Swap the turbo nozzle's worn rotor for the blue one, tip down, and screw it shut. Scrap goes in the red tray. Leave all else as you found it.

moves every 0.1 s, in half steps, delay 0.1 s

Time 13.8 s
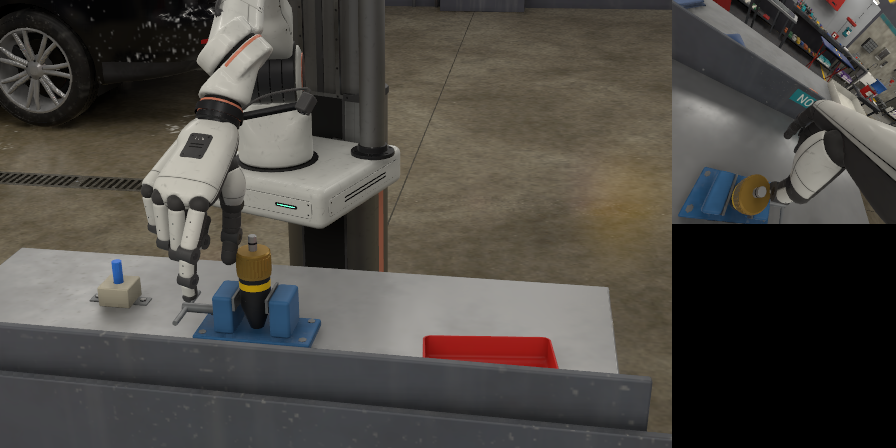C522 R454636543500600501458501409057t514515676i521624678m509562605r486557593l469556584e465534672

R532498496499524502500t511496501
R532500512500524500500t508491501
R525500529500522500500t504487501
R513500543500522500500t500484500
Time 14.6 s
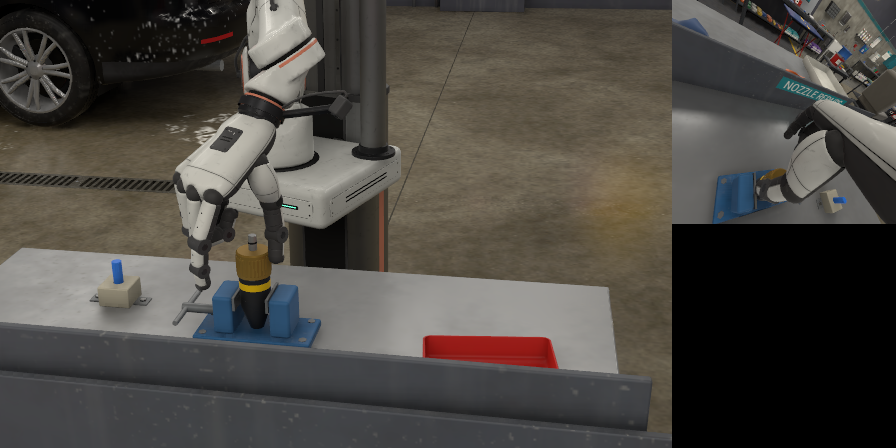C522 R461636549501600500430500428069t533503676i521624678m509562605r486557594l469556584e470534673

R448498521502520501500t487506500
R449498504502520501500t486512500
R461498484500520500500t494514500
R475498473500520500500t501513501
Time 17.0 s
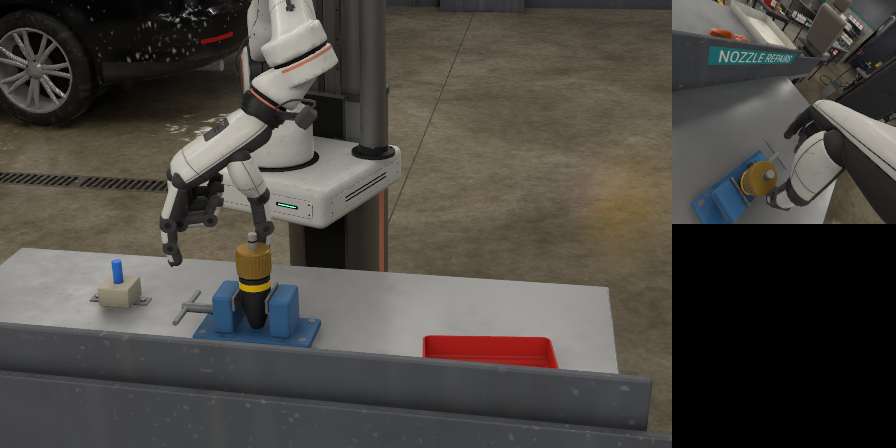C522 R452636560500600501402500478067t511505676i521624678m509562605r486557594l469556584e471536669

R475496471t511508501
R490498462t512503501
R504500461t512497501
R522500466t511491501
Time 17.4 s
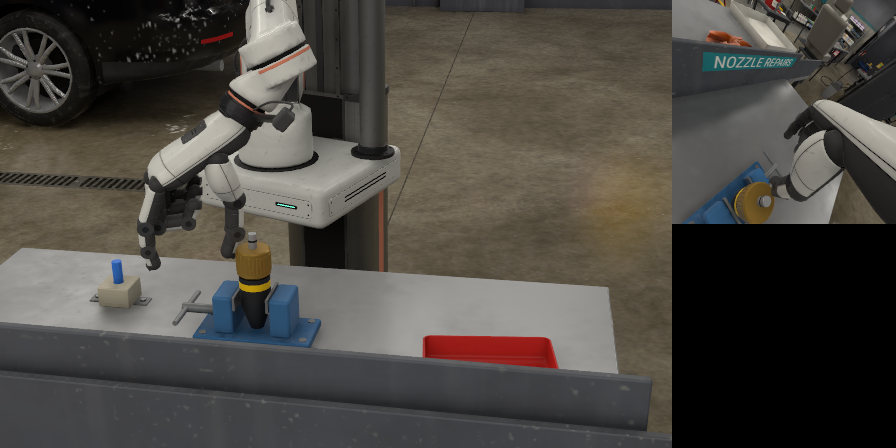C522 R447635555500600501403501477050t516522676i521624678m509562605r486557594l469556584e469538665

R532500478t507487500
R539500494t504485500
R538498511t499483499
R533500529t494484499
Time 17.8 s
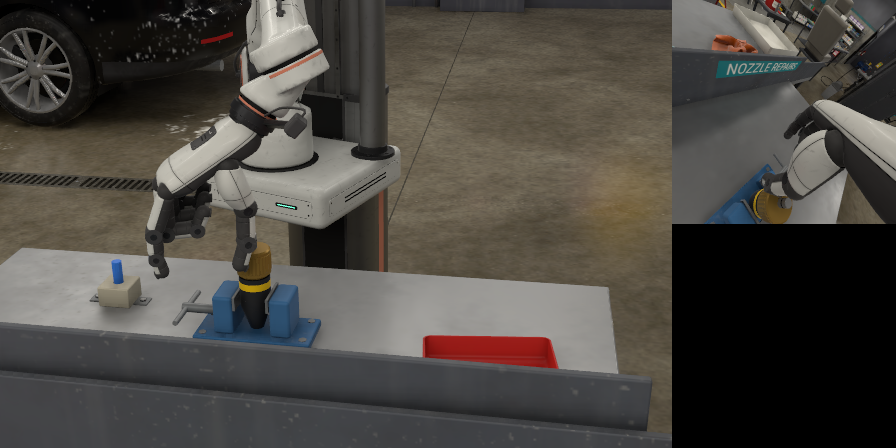C522 R452635549500600501402500478054t531518677i521624678m509562605r486557594l469556584e472542660

R520498541t492487499
R502498547t490493500
R485498545t489500500
R471498536500498500500t487505500
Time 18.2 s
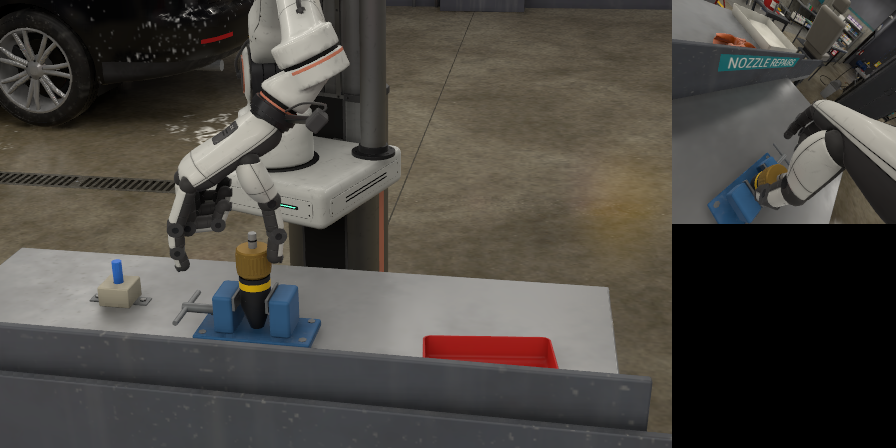C522 R457635555500600500402500479074t531498676i521624678m509562605r486557594l469556584e473539665

R463498534t487510500
R465498538t493513500
R493500536t499512500
R541502522t503505501
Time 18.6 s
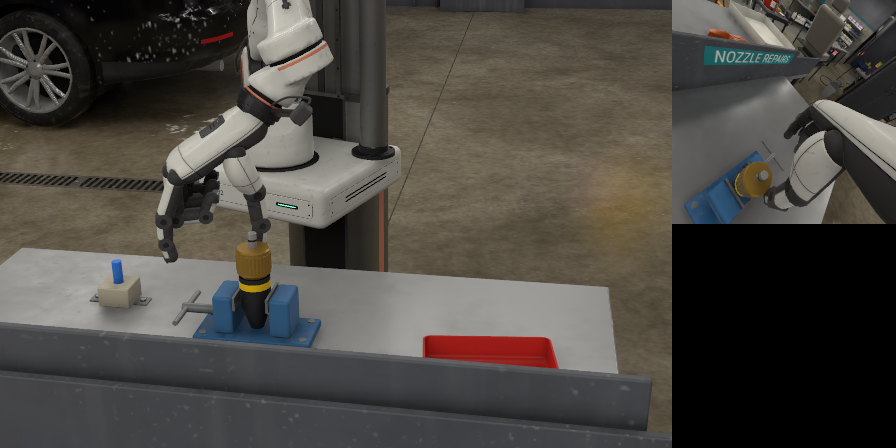C522 R451635563500600500402500478068t516504676i521625678m509562605r486557594l469556584e471534672

R571502495t505501501
R574504463t505499501
R554506456
R524502476
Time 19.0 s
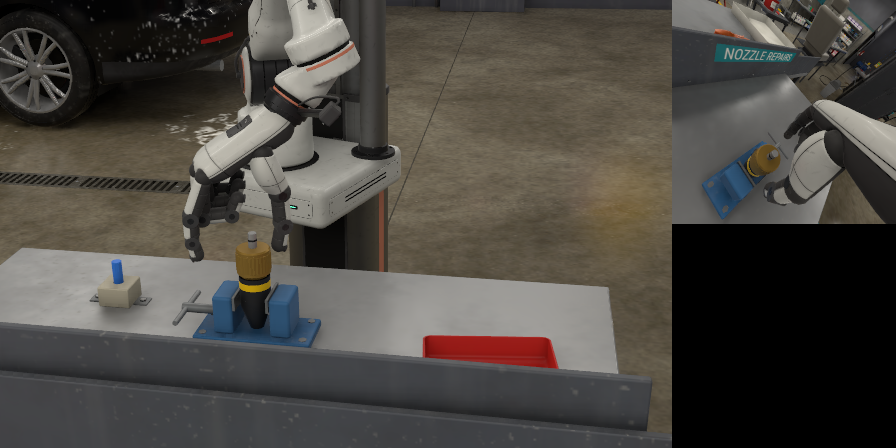C522 R463636562500600500402499478063t520508677i521625678m509562605r486557594l469556584e475536669

R505498494
hold
hold
hold
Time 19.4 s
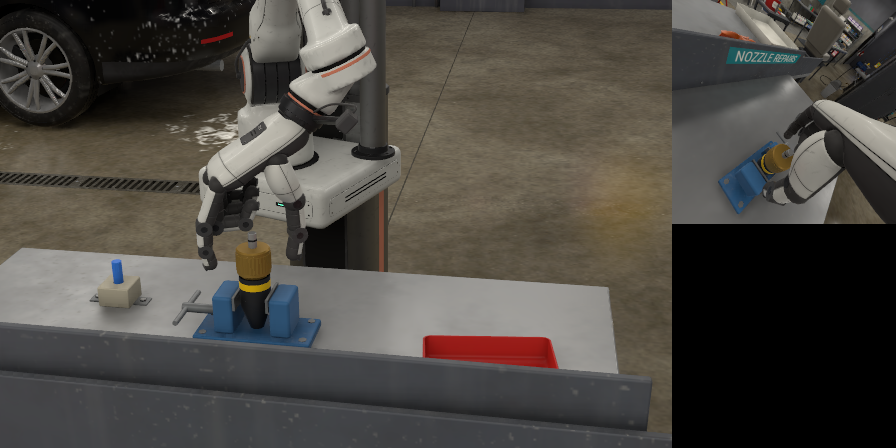C522 R466637558500600500402500478064t521508677i521625678m509562605r486557594l469556584e476539666

R484492494
R469488487
R458490490
R453496502
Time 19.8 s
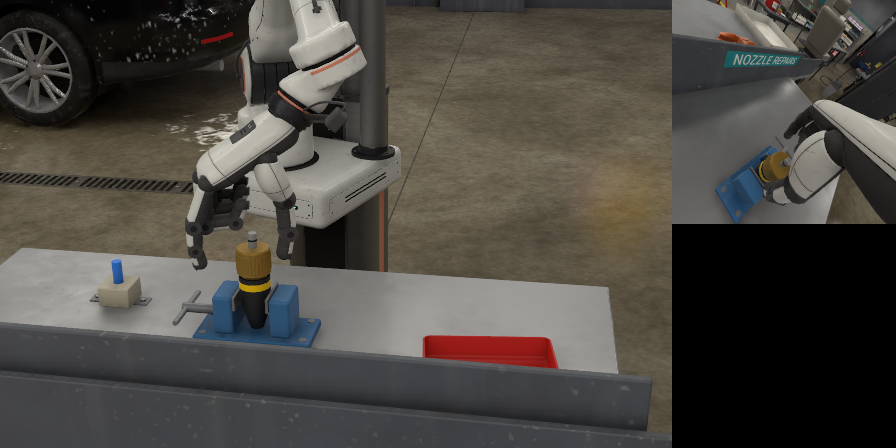C522 R462635556500600500402500478064t521508677i521625678m509562605r486557594l469556584e475539665

R457498519
R463498531t498507500
R459496526t497514501
R454496513t498517501
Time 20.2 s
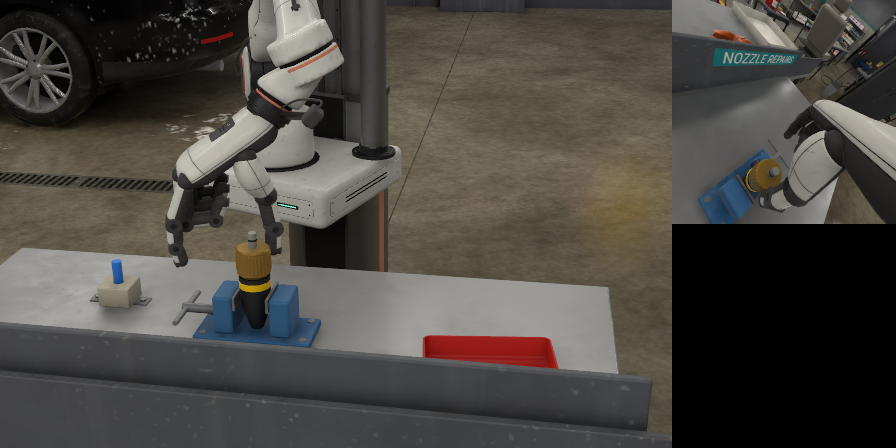C522 R455635560500600500403500478074t519497676i521625678m509562605r486557594l469556584e472537668

R453496512t504517501
R460498521t508515501
R498500533t506508500
R542500534t501497500
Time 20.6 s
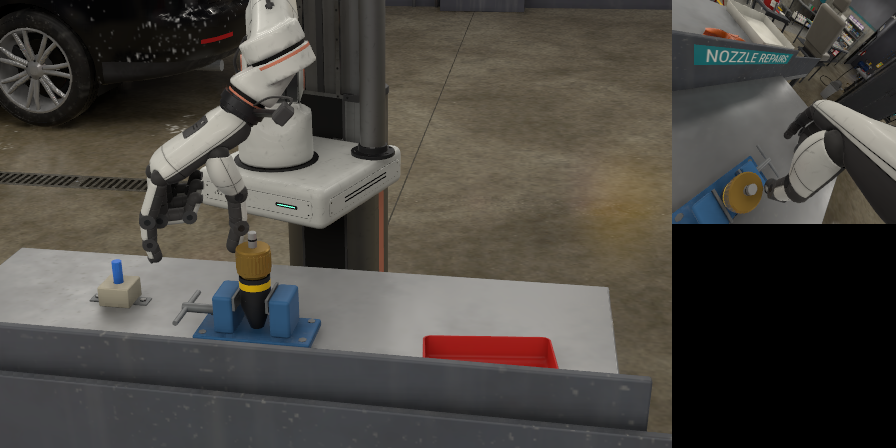C522 R446635564500600500403500478056t521515677i521625678m509562605r486557594l469556584e469534672

R571500516t500493500
R575500493t499492500
R568504467
R555504452
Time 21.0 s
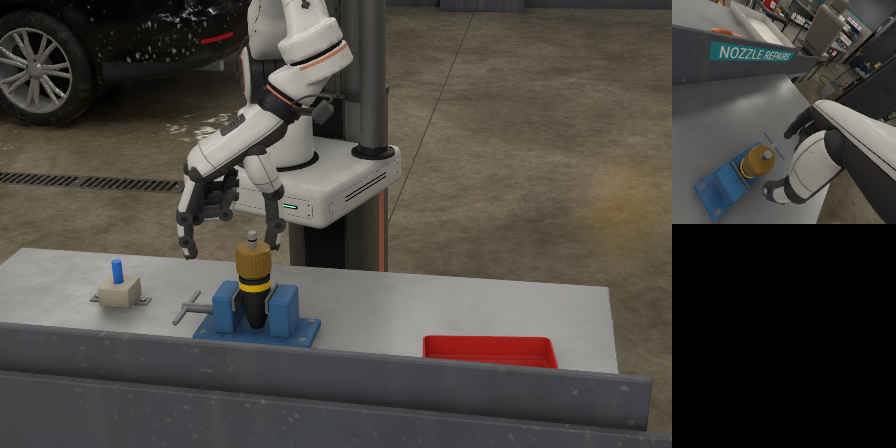C522 R460636564499600500402499478063t521509677i521625678m509562605r486557594l469556584e473534673

R530504465
hold
hold
hold
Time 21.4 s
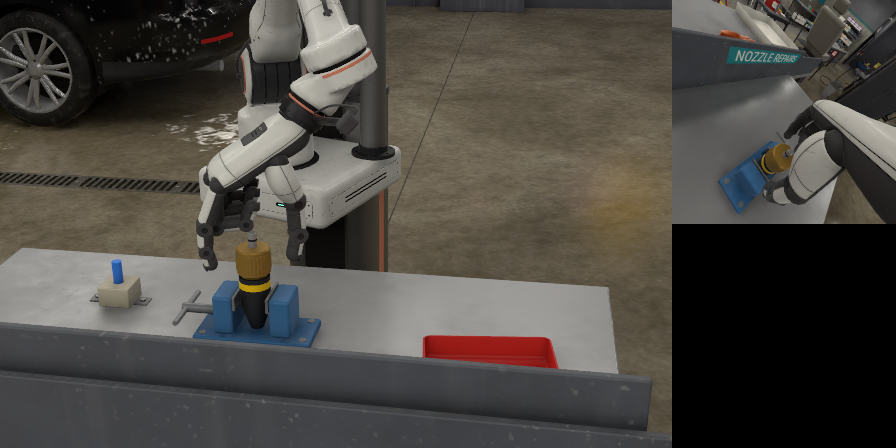C522 R466637558499600500402500478063t521508677i521625678m509562605r486557594l469556584e477539666

Rt500504500i500499500
Rt500509500i500494500
Rt500513500i500490500
Rt500512500i500490500
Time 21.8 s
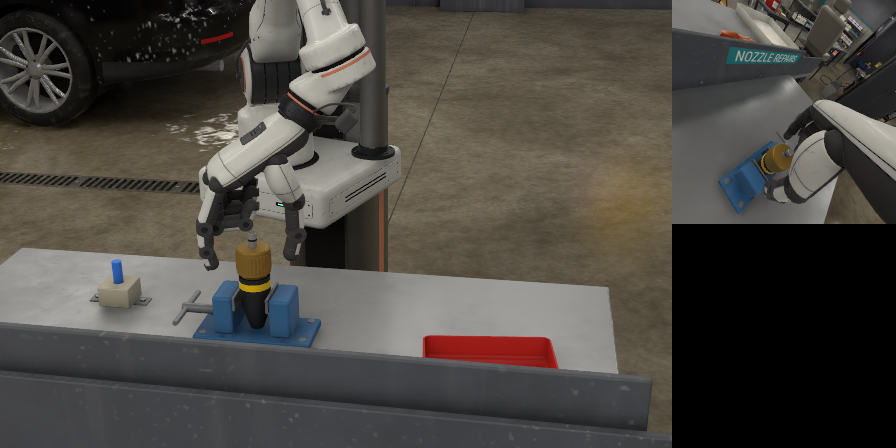C522 R466637558500600500402500478056t521514677i521621678m509562605r486557594l469556584e476539666

Rt500510500i500489500
Rt500509500i500488500
Rt500509500i500487500
Rt500509500i500486500
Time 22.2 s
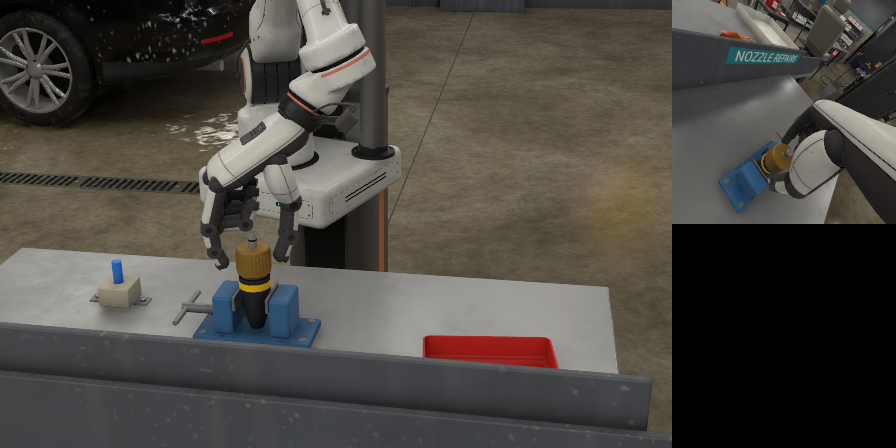C522 R466637558500600500402500478035t521527677i521606679m509562605r486557594l469556584e476539666

Rt500509500i500492500
Rt500498500i500492499
Rt501506499i501491498m500500499r500500499
Rt502517496i503480495m500500496r500500496l501500497
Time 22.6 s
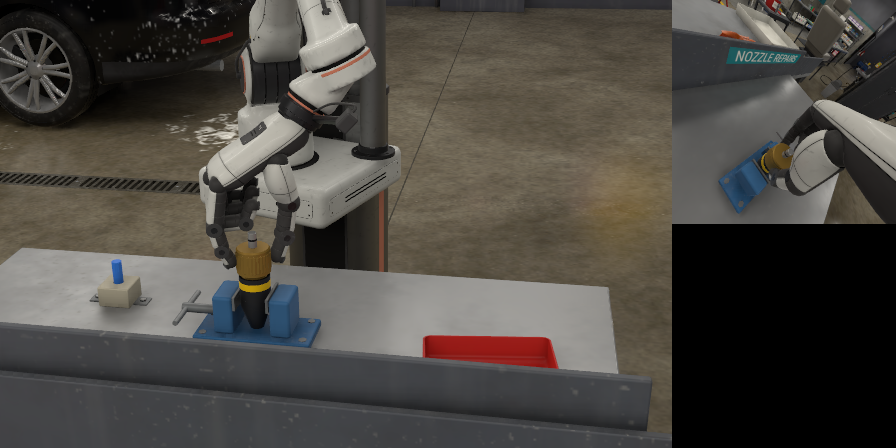C522 R466636558500600500402500478027t521531677i521597679m509562605r486557594l469556584e476539666

Rt502530492i504472491m500499495l501501496
Rt502530492i504472491m500500495r500500496
R500496503500494500500t502531491i504470490m500500495r500500496l501501496
R499494502500464500500t503531492m500500496r499500496
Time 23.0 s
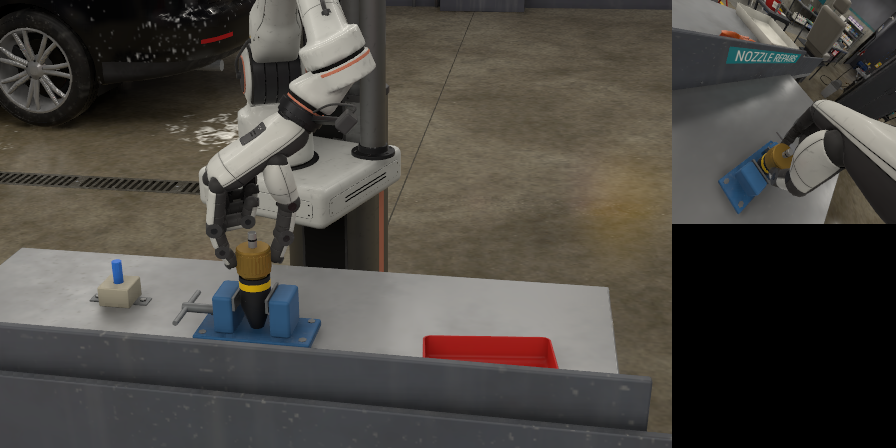C522 R466637558500600500403500477024t521533676i521595678m509561599r486557589l470557580e476539666

R499492502498432499500m500500496r499500496l501501497
R499492502498418499500t502530492m500500496r500501496l500501497
R499492502497416500500t502529492i505471491m500500496r500501496l500501497
R499492502496422499500t501528493i505472492m500500496r500501496l500501497
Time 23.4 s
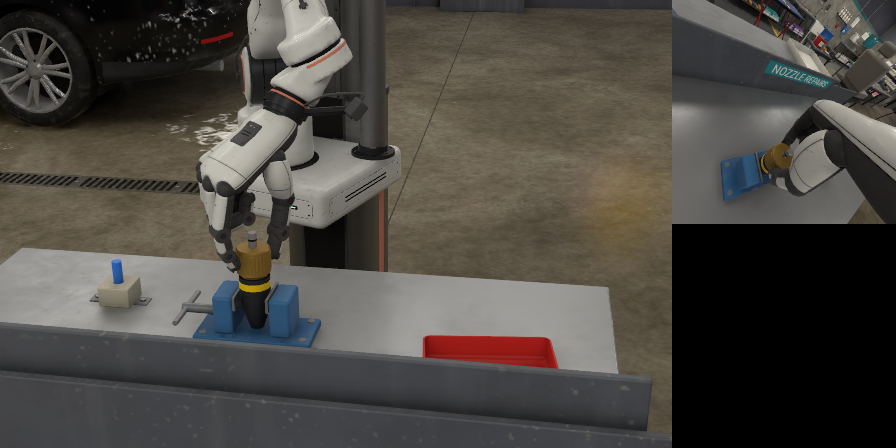C522 R466637558500600502425501434024t522533677i521595678m509562594r486557584l470558576e473533675

R499492502497430497500t501527493i505473492m500501497l500501497
R499492502497438497500i504473492m500502498r499502498
R499490502497452497500t501526494m500502498
R499490502497462497500i503474492r500502499
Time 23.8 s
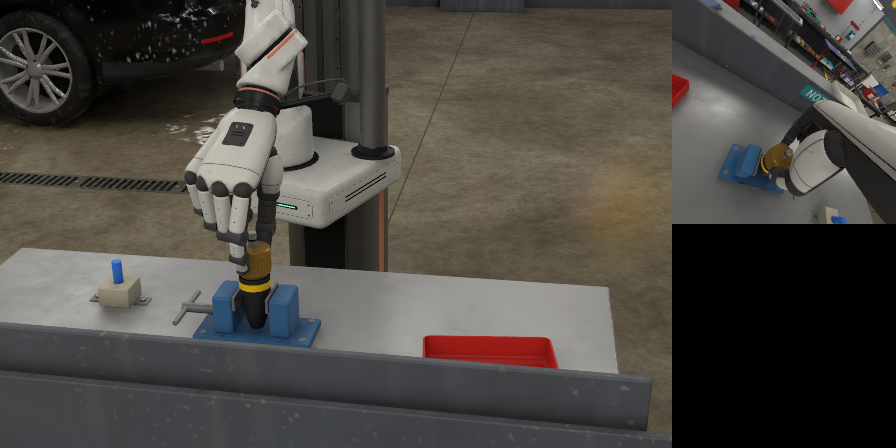C522 R466637558500600501466501406024t522534677i522595678m509563590r486559581l469559573e467528683

R499490502498464499500t501525494r500502499
R499488502498464499500t501524494i504475493
R499488502498464499500
R499488502498464499500t501523494i504476493
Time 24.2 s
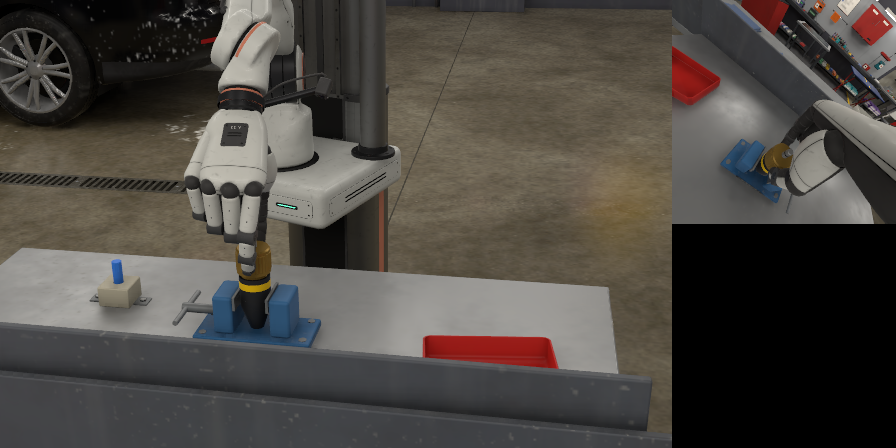C522 R466637558499600501493501400025t522534677i521596678m509564589r486561580l469559572e465528685

R499488502498464499500t500523494
R499488502497464497500
R499486502497464497500
R499486502500458497500
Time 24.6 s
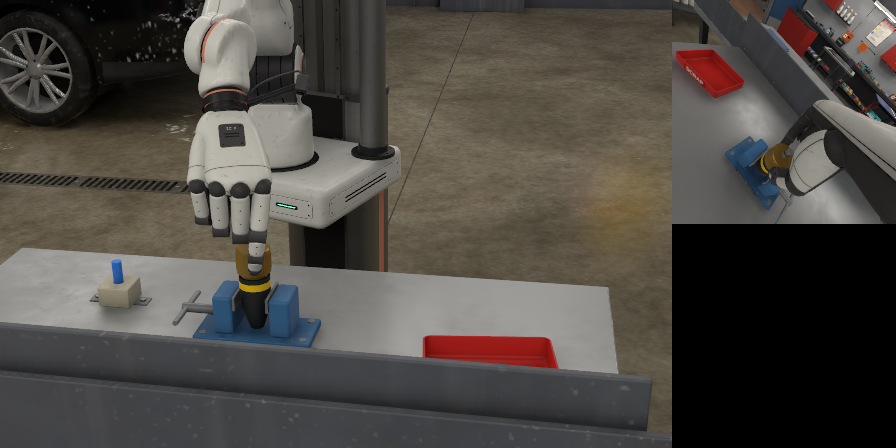C522 R466637558499600500519500402025t522534677i522596679m509564589r486561580l469559572e463528683

R499484502500454497500
R499484502498452499500
R499484502498464499500
R500494500500484497500
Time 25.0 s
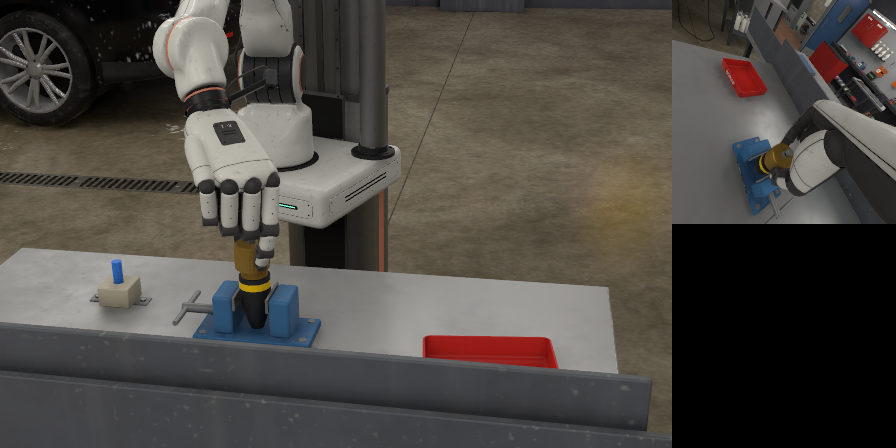C522 R466635558499600499550500414025t521534677i522596678m509564589r486561580l469559572e460530679

R500496500
hold
hold
R499488504500504500500
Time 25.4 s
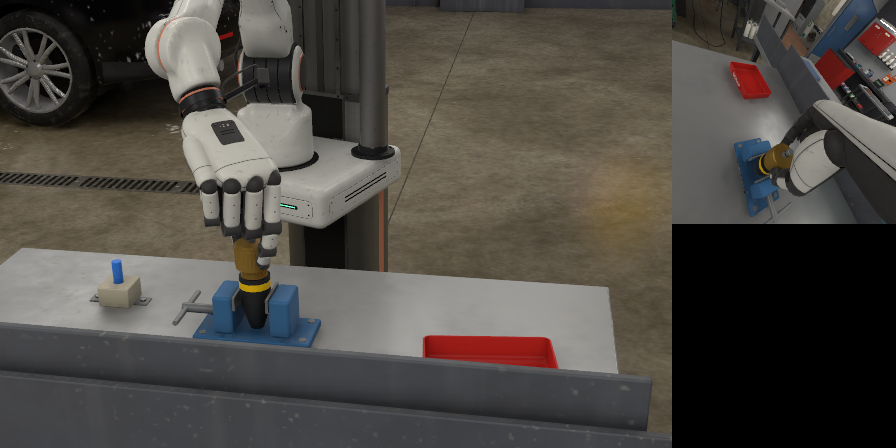C522 R466635558500600500553500415025t521534677i522596678m509564589r486561580l469559572e459531678

R499476504500510500500
R499462507500518500500
R500456513500526500500
R499466531500530500500
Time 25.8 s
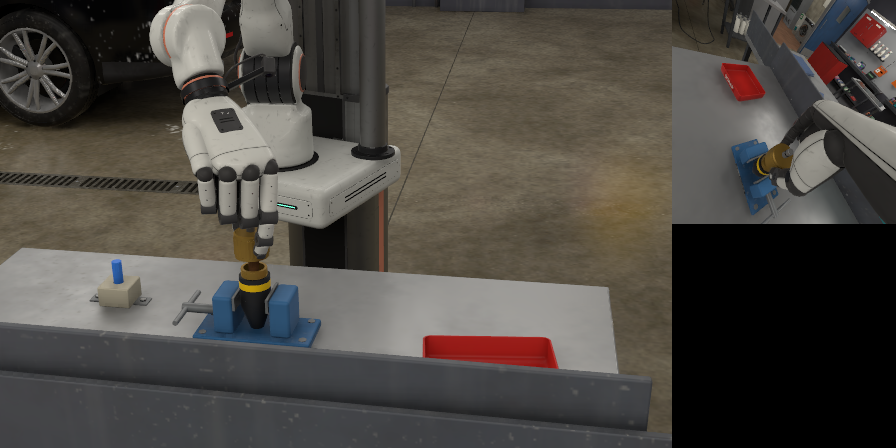C522 R466630558500600500544500410025t521534677i522596678m509564589r486561580l469559572e460530681

R501482554500532500500t503523494
R498496567500534500500
R497498571500536500500
R500500571502534501500t502525494i503474492
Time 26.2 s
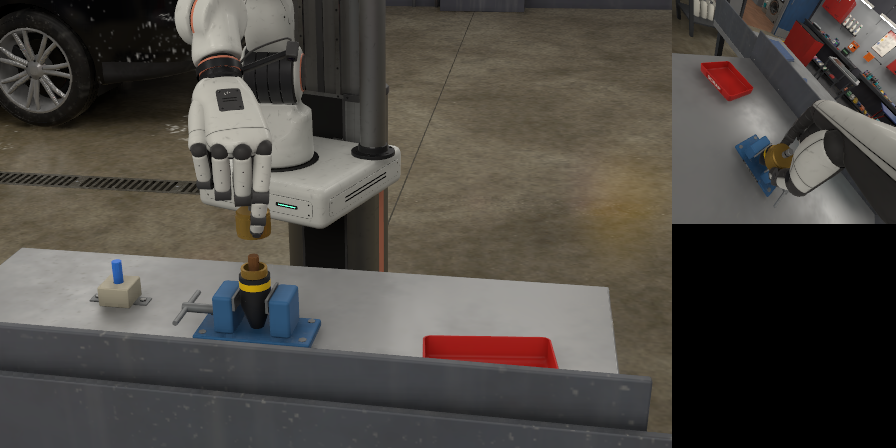C522 R466627569501600499520499402025t521534676i522596678m509564589r486561580l469559572e463525694

R501500572502534501500
R499508565502534501500
R497520558502532501500
R498536546504528501500
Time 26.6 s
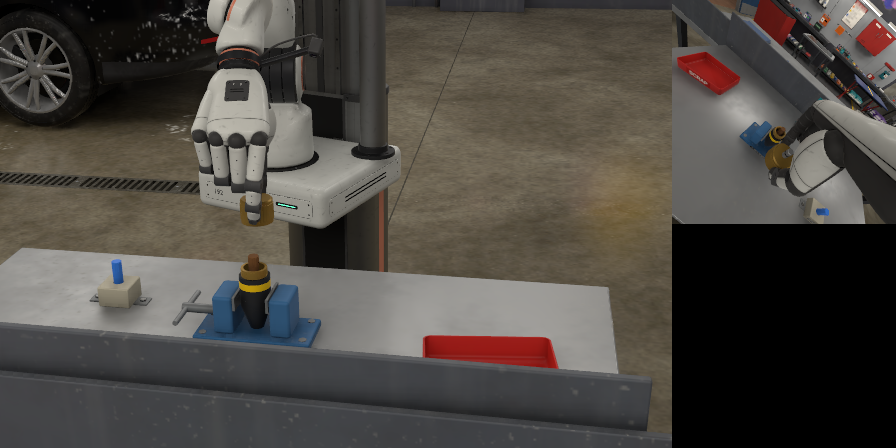C522 R466629584501600499494499400025t521534677i521595678m509564589r486561580l469559572e465522710

R498552530504524501500
R499566520503522503500
R498570514502522501500
R501568511500522500500
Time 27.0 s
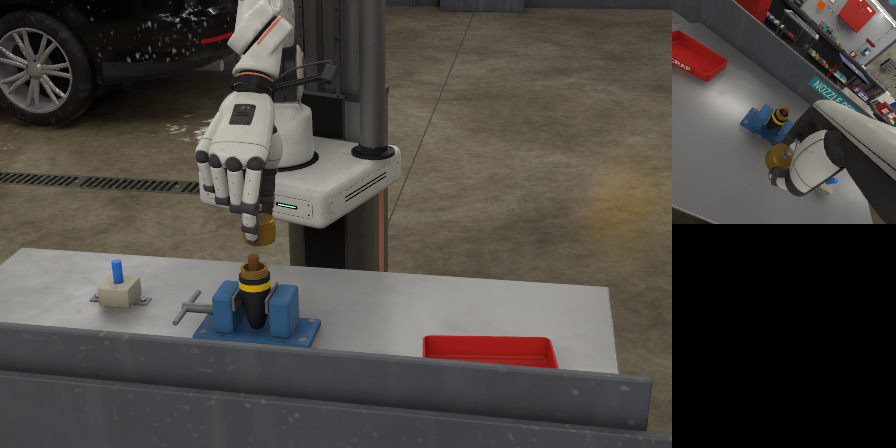C522 R466641590500600500476500403025t521534677i521595678m509564589r486561580l469559572e465522712

R499566510500522500500
R499564507500522500500
R499560504500522500500t502524494i504475493
R500550503499518502500
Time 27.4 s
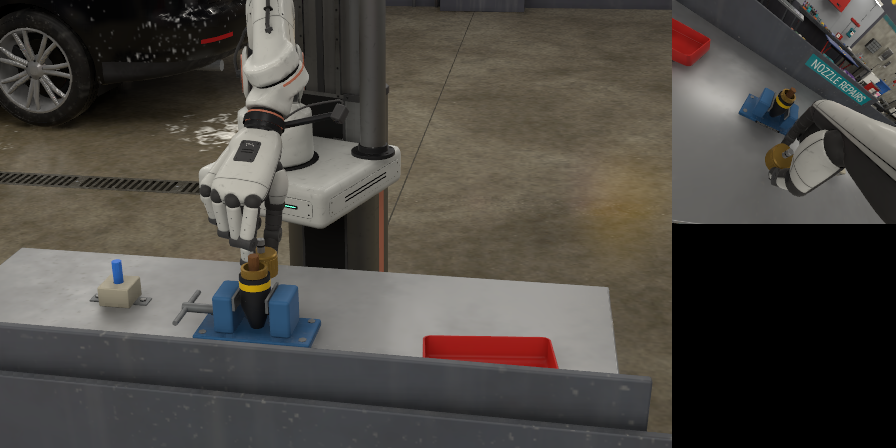C522 R466655591501600500461501408025t521534677i521595678m509564589r486561580l469559572e466523703

R500530500499512502500
R499514502
hold
hold
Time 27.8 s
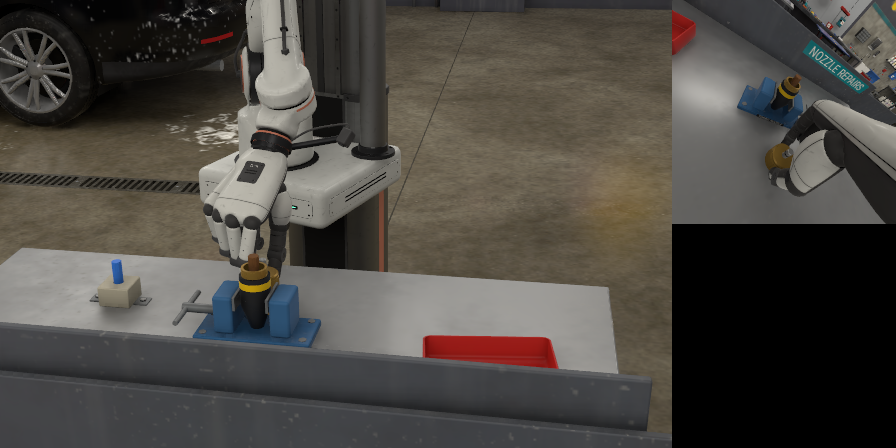C522 R466662591500600500454500411025t521534676i521595678m509564589r486561580l469559572e468524695

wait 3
R499498502
R499500502
hold
hold
Rt501520495i503479494
R497498503500498500500t500509498i501491498
Rt500499500i500501500
R499494502t500499500
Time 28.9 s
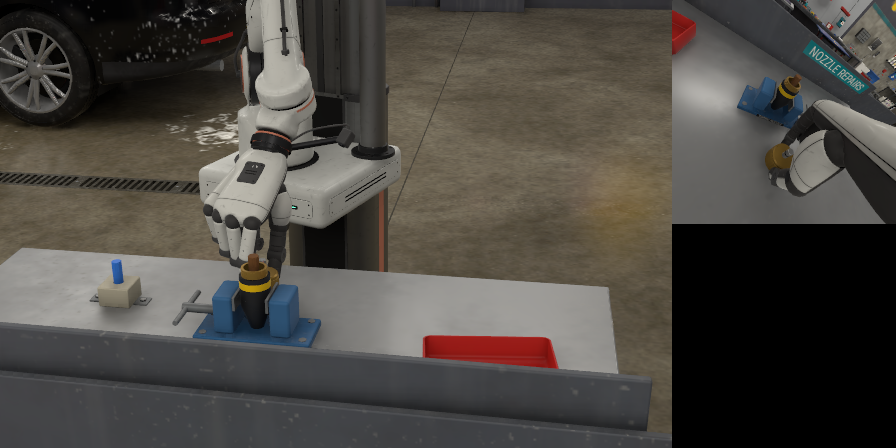C522 R466662591500600500455500411025t521533676i521596678m509564589r486561580l469559572e468524695

R500478503t500499500i500502500
R500456503t500498500i500502500
R498434499500504500500t500496500i500504500m500500501r500500501l500500501
R498422496500510500500t500491500i500510500m500499507r500498506l500499502
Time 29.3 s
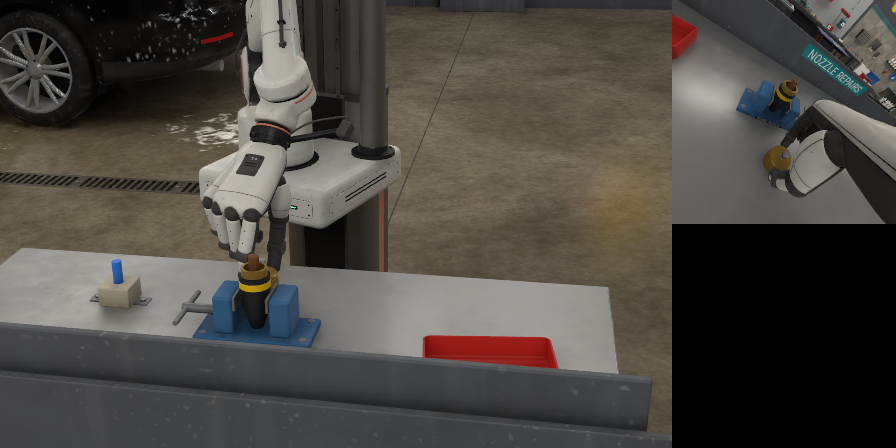C522 R466657591500600500455500411029t521531677i521599678m509564589r486561580l469559572e467524699

R499420492501520498500t500493500m500497510r500498505l501497507
R500422487501530498500t501497500i501506499m500498511r500498509l501498504
R499428483501536498500m499500508l501498507
R499438480498536499500t500501500m499501506r500499507l501499506
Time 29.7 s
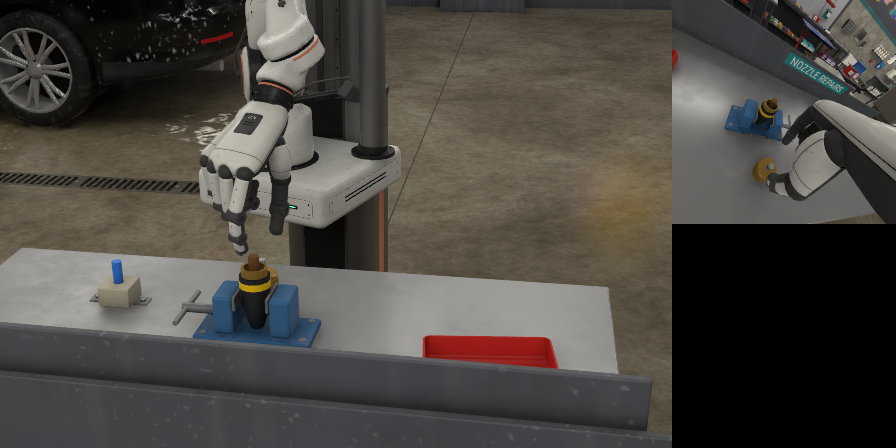C522 R466641589501600499442500418040t521523677i521608678m509561599r486558586l469557578e467522707

R495452475492534493500r500500503
R492470469485530490500m500500502r500499502
R490478465482526487500l500500501
R490482465479524487500
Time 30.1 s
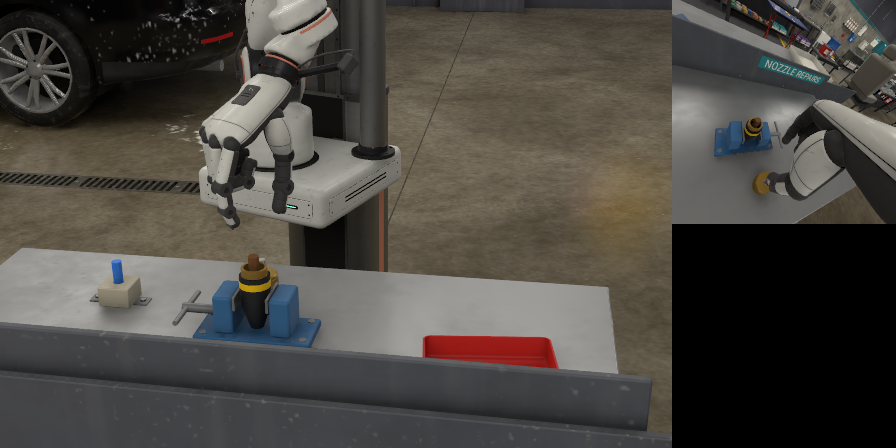C522 R466630583505600492424499435040t521524677i522609678m509562605r486558593l470555584e467523705

R492484467479526487500r500500501
R493484465479526487500
R493484465476526488500
R493488465476526488500
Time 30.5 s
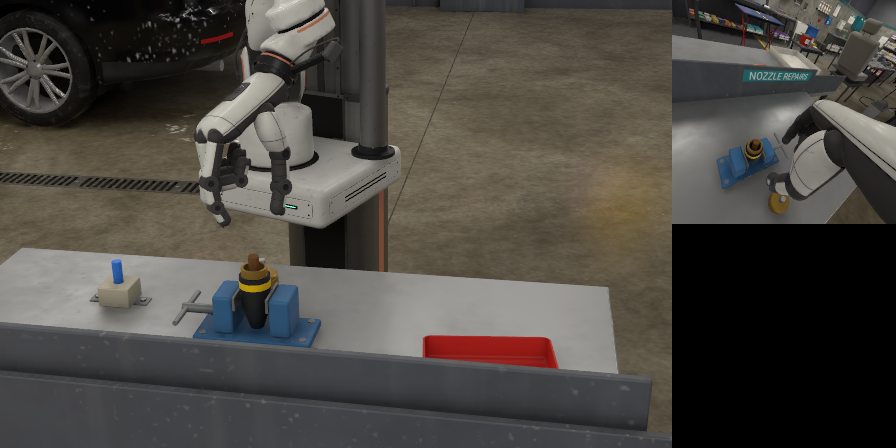C522 R464626574511596476413498451040t521524677i522609678m509562605r486557594l470555584e468523702

R497496463481522489500
R500506460484518491500
R503518466491510495500
R507522474496504499500
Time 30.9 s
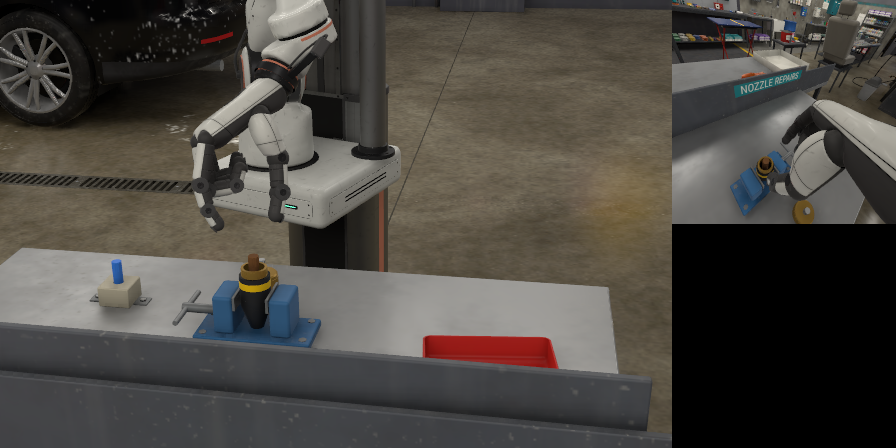C522 R464626565514591460406500467040t521524677i522609678m509562605r486557594l470555584e469524697

R505514488
hold
hold
R497498503
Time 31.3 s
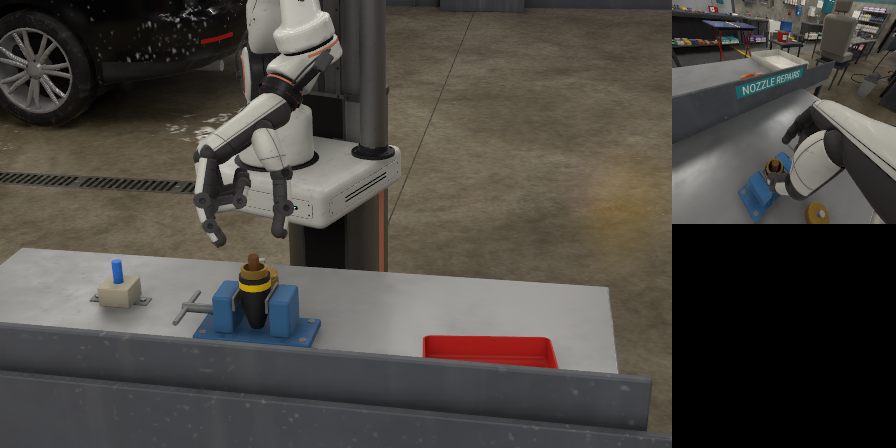C522 R465629561514590459405500469040t521524677i522609678m509562605r486557594l470555584e470525692

R499502502t500504500i500498500
R500520497t500509500i500493500
R501538496t500513500i500489500
R502540494t500512500i500489500
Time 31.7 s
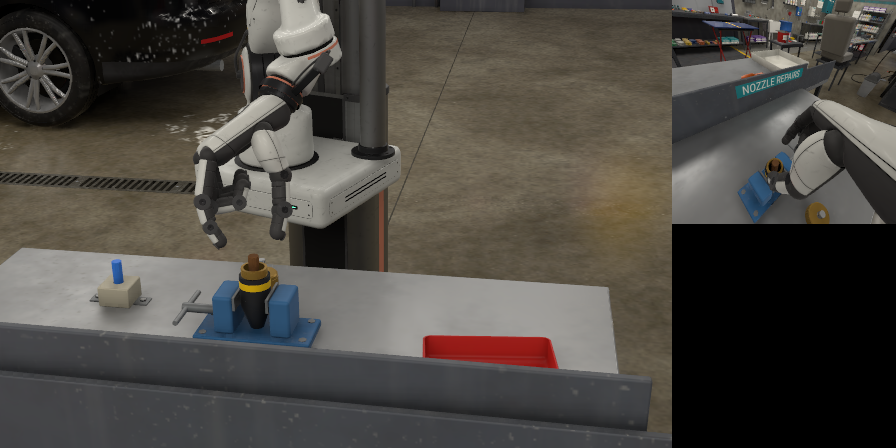C522 R465631560514590459405500469035t521528677i522606678m509562605r486557594l470555584e470526691

R501530496t500511500i500490500
R500514500t500510500i500490500
R499504502t500510500i500489500
Rt500510500i500489500
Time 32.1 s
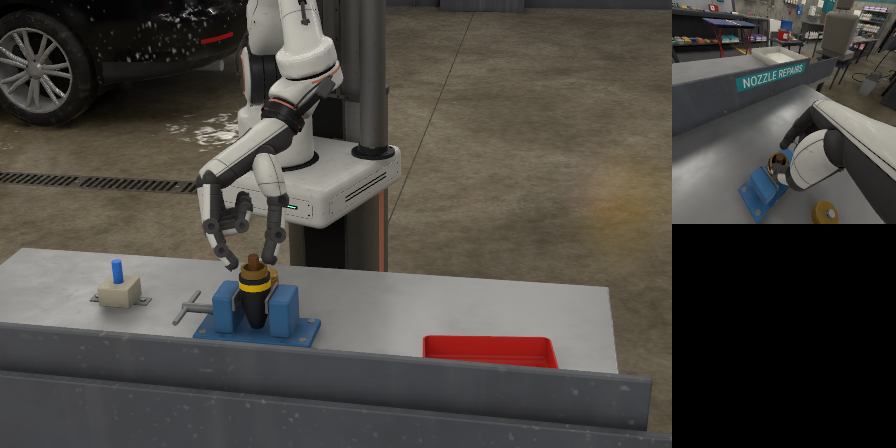C522 R466638559514590459405500469013t521543677i522593678m509562605r486557594l470555584e471527687

Rt500502500
Rt500502499i500499499m500500499r500500499
R497498503t501506497i501497498m500500496r500500496l501501497
Rt501511496i501493497m500500495l501501496
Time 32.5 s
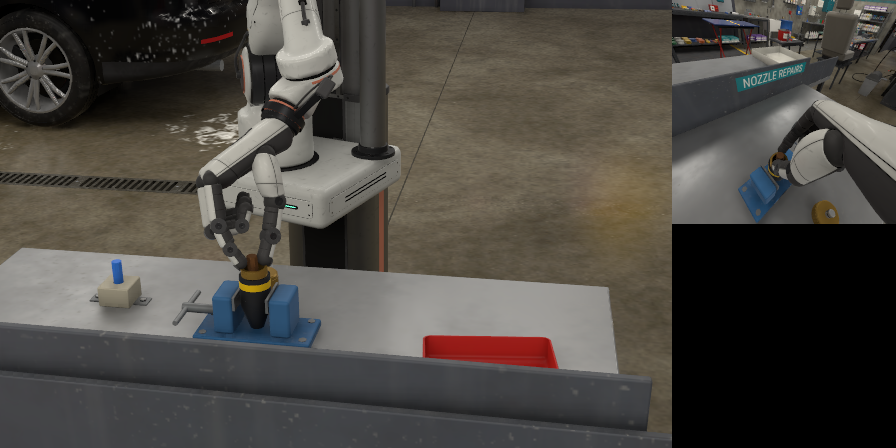C522 R466638559514590458405500469003t521548677i522583678m509562605r486557594l470555584e471527687

Rm500500495r500500496
Rm500500495r500500496l501501496
Rm500500496r500500496
R499494502m500500496r500501496l500501497
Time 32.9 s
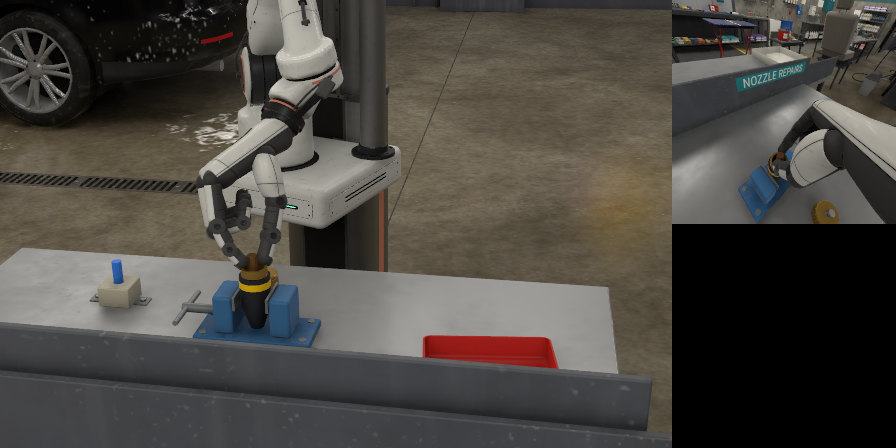C522 R466638559514590458405500469003t521548676i523583677m509562599r486557589l470557580e471527687

R499478502m500500496r500501496l500501497
R497456503m500500496r500501496l500501497
R497432503t502510497i501493498m500500496r499501496l500501497
R506420500m500500496r499501497l500501497
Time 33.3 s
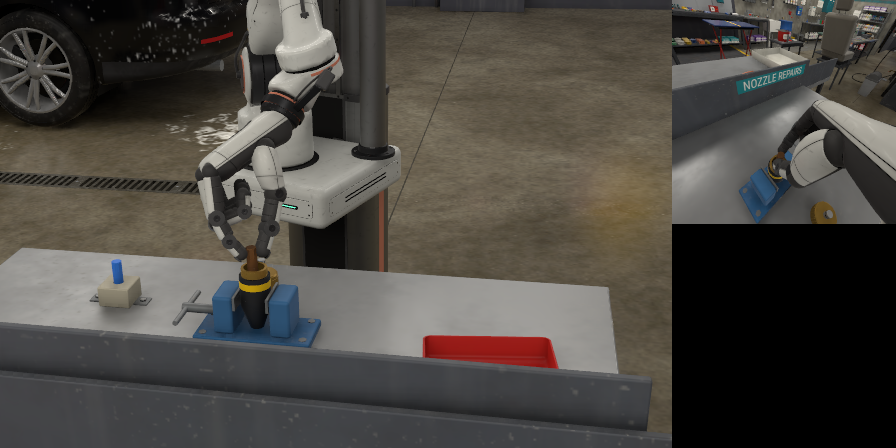C522 R465633559514590458405500469001t521550675i523582677m509563594r486558584l470558575e470526689

R533430486t501509498m500501496r499502498
R565448471r500502498
R585480463501498498500
R593498456498494499500
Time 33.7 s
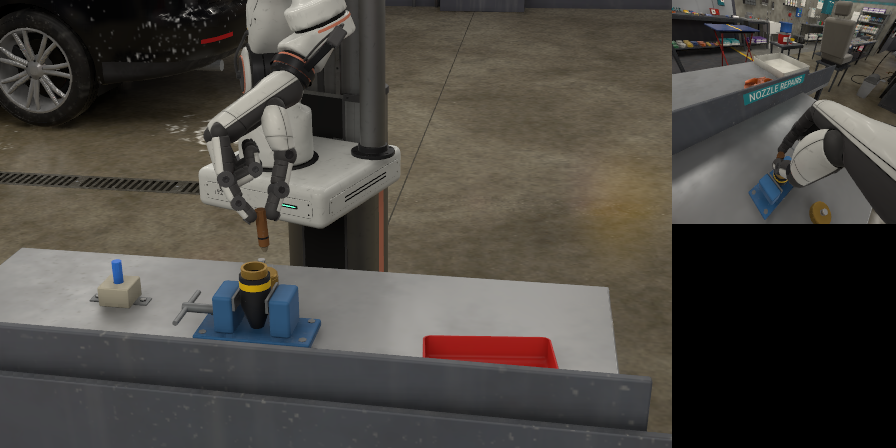C522 R472619556513590458405500469001t521551676i523582677m509564589r486560580l469559573e471526691

R592512458497490497500
R592516458495488496500t501509497i501491497r499501499
R592520458494486498500
R595520458494486498500
